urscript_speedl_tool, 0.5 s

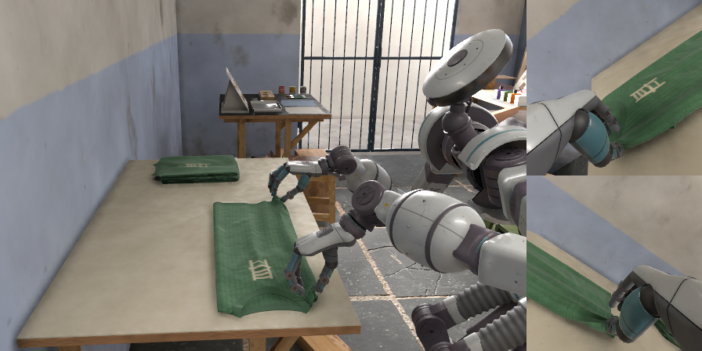R 63 609 1660, -58 81 -5, -81 -58 -6, 24, tips 21 36 153, 30 80 155, 6 83 155. L 114 613 1051, -10 100 -1, 99 10 8, 25, tips 22 -35 153, 30 -79 156, 6 -82 155. Base. Camera 658, 0 31 95, 100 -1 0

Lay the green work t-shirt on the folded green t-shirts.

speedl(in_tool([0.000, 0.002, -0.012, 0.04, 0.00, 0.00]), a=5) # right
rq_move(135) # right
set_thumb([0.000, -0.005, 0.000]) # right
set_index([0.000, 0.009, -0.002]) # right
set_middle([0.000, 0.011, 0.000]) # right
speedl(in_tool([0.000, -0.001, -0.007, 0.00, 0.00, 0.00]), a=5) # left
rq_move(137) # left
set_thumb([0.000, 0.000, 0.000]) # left
set_index([0.000, -0.010, -0.002]) # left
set_middle([0.000, -0.011, 0.000]) # left
set_base([0.000, 0.000, 0.000])
